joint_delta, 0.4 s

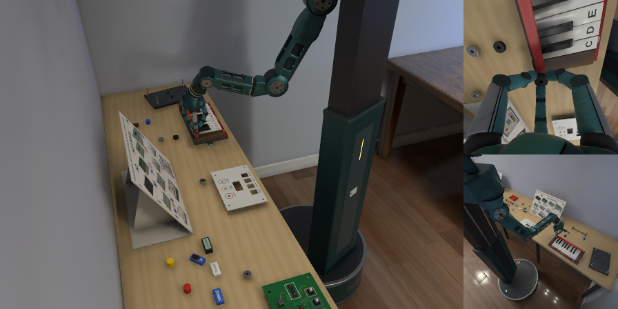R joints -51 19 87 -19 -70 -151, 400 343 86, 1 0 -100, -92 -39 -1, 19, tips 0 -16 151, 15 9 151, -16 9 151. Torso joints 756. Base. Camera -797 1177 954, 62 -53 -58, -67 -74 -3

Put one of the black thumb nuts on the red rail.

R499494498494513505485t500511494i483493491m517492491 B500500500
